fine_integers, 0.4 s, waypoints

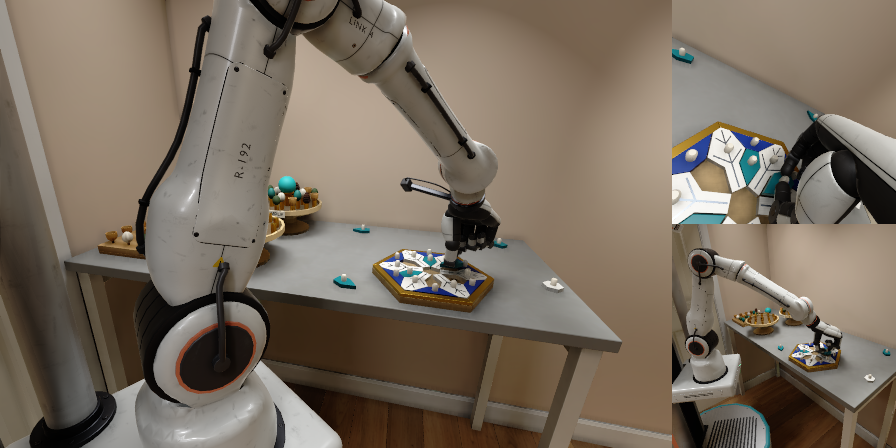R 654 -27 40, 4 2 -100, 98 18 4, 0, tips 24 50 155, 26 81 157, 9 62 101, -14 57 89, -30 56 81. Base. Camera -46 -300 361, 68 66 -32, 70 -71 3
65432,-2682,3988,20024,23939,595,22,2401,4979,15453,2580,8082,15693,912,6180,10078,-1382,5731,8949,-3050,5641,8086,0,0,0

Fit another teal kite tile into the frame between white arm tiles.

65533,-2784,3331,19947,23835,910,46,2417,5065,15396,2590,8008,15629,899,6174,10137,-1424,5739,8993,-3010,5643,8150,-20,2,0
